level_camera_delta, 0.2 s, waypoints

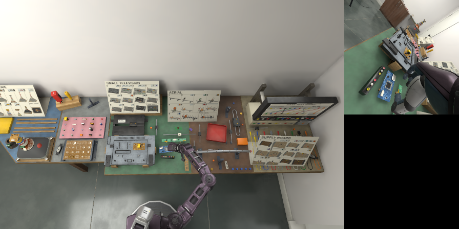R 18 1589 473, 1 97 23, -99 -2 15, 24, tips 13 14 91, 13 65 91, 5 37 62, -9 34 56, -17 33 50. Base. Camera 2472, 1 90 43, 100 -1 0

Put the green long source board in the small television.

R526503496503483498499t500500499i500500500m500500500r500500500l500500500 B500500500
